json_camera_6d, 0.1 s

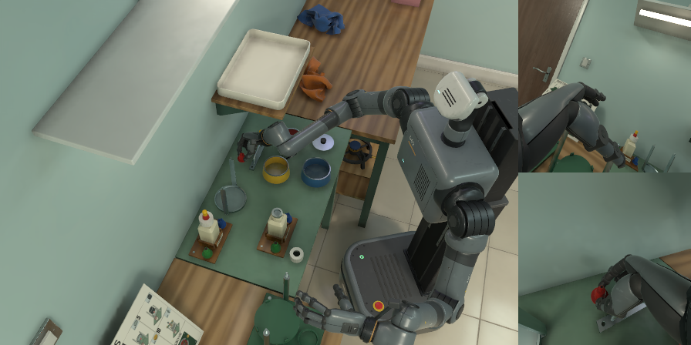R -60 -67 1912, -34 73 59, -45 -68 58, 6, tips 16 31 123, 25 63 125, 6 44 70, -13 40 62. L 154 313 1280, -47 -47 74, 87 -11 49, 96, tips 17 13 122, 29 -106 124, 6 -107 125, -18 -107 121. Base. Camera 1564, -3 -58 -81
{"right": {"position": [-0.060, -0.067, 1.912], "rotation": [-0.826, 0.070, -0.559, -0.452, -0.676, 0.582], "gripper": 0.006, "thumb": [0.016, 0.031, 0.123], "index": [0.025, 0.063, 0.125], "middle": [0.006, 0.044, 0.070], "ring": [-0.013, 0.040, 0.062]}, "left": {"position": [0.154, 0.313, 1.280], "rotation": [0.152, -0.874, -0.461, 0.868, -0.105, 0.485], "gripper": 0.096, "thumb": [0.017, 0.013, 0.122], "index": [0.029, -0.106, 0.124], "middle": [0.006, -0.107, 0.125], "ring": [-0.018, -0.107, 0.121]}, "base": [0.000, 0.000, 0.000]}

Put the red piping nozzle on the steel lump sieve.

{"right": {"position": [-0.043, -0.050, 1.874], "rotation": [-0.753, 0.172, -0.635, -0.586, -0.613, 0.530], "gripper": 0.000, "thumb": [0.017, 0.039, 0.121], "index": [0.024, 0.054, 0.122], "middle": [0.006, 0.044, 0.068], "ring": [-0.013, 0.040, 0.060]}, "left": {"position": [0.155, 0.314, 1.280], "rotation": [0.152, -0.874, -0.461, 0.868, -0.105, 0.485], "gripper": 0.096, "thumb": [0.017, 0.013, 0.122], "index": [0.029, -0.106, 0.124], "middle": [0.006, -0.107, 0.125], "ring": [-0.018, -0.107, 0.121]}, "base": [0.000, 0.000, 0.000]}
